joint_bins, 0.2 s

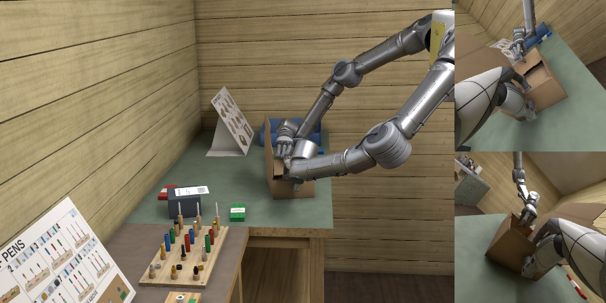R joints 57 38 -118 45 29 68 29, 639 -182 53, 10 57 -82, -6 82 56, 12, tips 17 32 122, 18 72 123, 7 49 74, -11 44 68. L joints 36 35 -59 72 -81 30 115, 595 39 44, 15 -21 -97, -29 93 -24, 0, tips 19 -42 120, 24 -63 123, 7 -49 67, -11 -47 60. Torso joints 913. Base. Camera 500 1900 720, 17 -95 -27, -99 -16 -5

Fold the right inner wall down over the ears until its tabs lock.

132 134 131 143 125 119 127 0 128 128 128 128 128 128 128 128 127 128 129 127 128 129 128 129 128 128 129 1 128 129 129 128 128 129 128 128 128 128 128 128 128 128 128 128
